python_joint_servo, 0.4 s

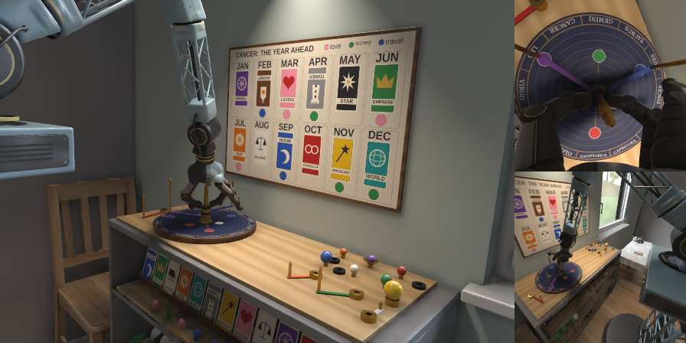R joints 1 50 5 111 74 8 -34, 740 94 964, 28 21 -94, 78 -62 9, 22, tips 0 -25 157, 30 109 169, 0 20 160, -30 109 168. Torso joints 717. Camera -181 -782 1301, 80 58 -16, 59 -80 5
arm.servo_j([0.017, 0.877, 0.093, 1.933, 1.300, 0.138, -0.589])
arm.gripper.move(0.022)
arm.move_thumb(0.000, -0.025, 0.157)
arm.move_index(0.030, 0.109, 0.169)
arm.move_middle(0.000, 0.020, 0.160)
arm.move_ring(-0.030, 0.109, 0.168)
torso.move(0.717)

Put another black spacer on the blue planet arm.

arm.servo_j([0.022, 0.880, 0.099, 1.931, 1.303, 0.134, -0.595])
arm.gripper.move(0.024)
arm.move_thumb(0.000, -0.026, 0.157)
arm.move_index(0.030, 0.110, 0.168)
arm.move_middle(0.000, 0.021, 0.160)
arm.move_ring(-0.030, 0.110, 0.168)
